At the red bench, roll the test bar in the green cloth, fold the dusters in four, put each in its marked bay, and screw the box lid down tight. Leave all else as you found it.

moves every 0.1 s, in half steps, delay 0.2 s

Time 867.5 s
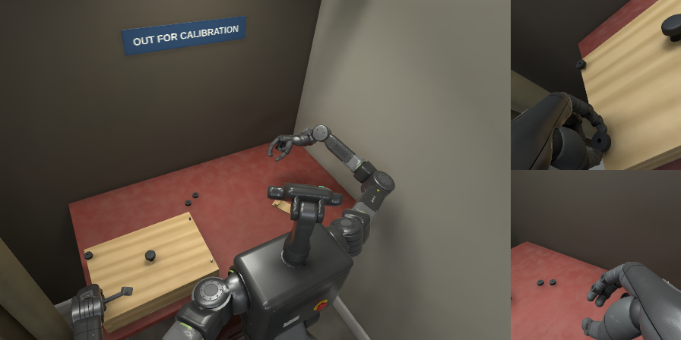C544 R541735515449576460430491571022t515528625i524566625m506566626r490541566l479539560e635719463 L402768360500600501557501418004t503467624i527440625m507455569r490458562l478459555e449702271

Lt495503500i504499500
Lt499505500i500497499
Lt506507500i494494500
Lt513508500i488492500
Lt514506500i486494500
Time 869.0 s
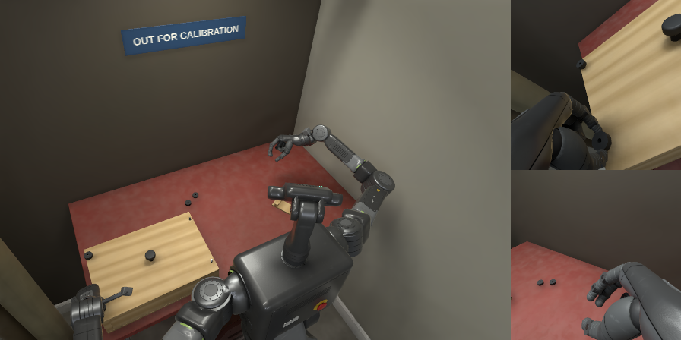C544 R541735515449576460430491571022t515528625i524566625m506566626r490541566l479539560e635719463 L402768360500600501557501418010t511472624i519437626m507455569r490458562l478459555e449702271

Lt500484497
Lt501484498i499516496
hold
Lt496500500i504502499
L498502501t495502500i505499499
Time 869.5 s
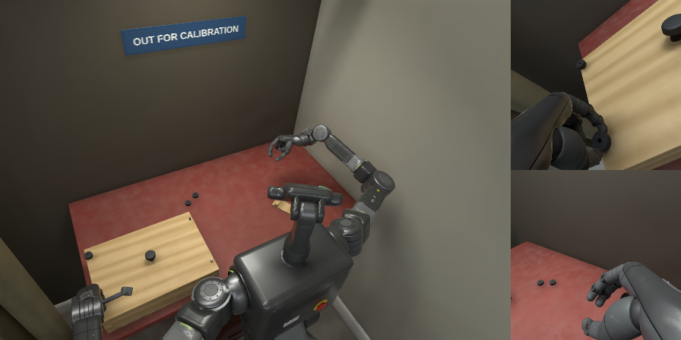C544 R541735515449576460430491571022t515528625i524566625m506566626r490541566l479539560e635719463 L402768360500600501557501418004t503467624i527440626m507455569r490458562l478459555e449702271

Lt497504500i503498499
Lt503507500i497495500
Lt510508500i490493500
Lt514507500i486493500
Lt512503500i488497500
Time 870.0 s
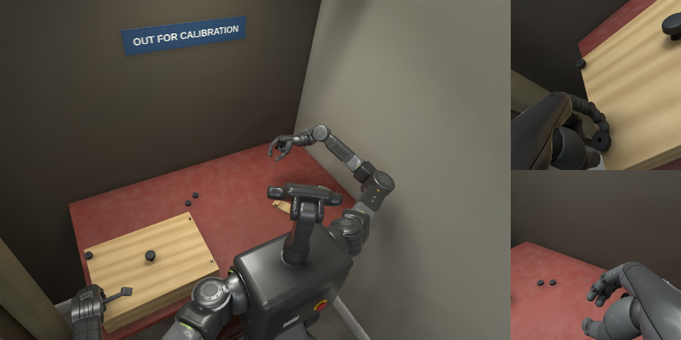C544 R541735514449576460430491571022t515528625i524566625m506566626r490541566l479539560e635719463 L402768359500600501557500418010t501471624i529437625m507455569r490458562l478459555e449702271

Lt507496499i494504499
Lt504488498i499512498
Lt502485497i501515497
Lt498487497i502514497
Lt498487497i503514496
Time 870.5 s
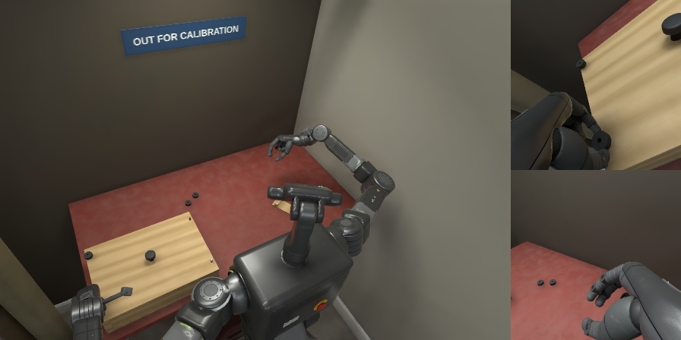C544 R541735515449576460430491571022t515528625i524566625m506566626r490541566l479539560e635719463 L402768360500600501557501418012t515473624i516436625m507455569r490458562l478459555e449702271

Lt498486497
Lt498485497i504514496
Lt497485497i504515496
Lt498484497
Lt499483497i502516495
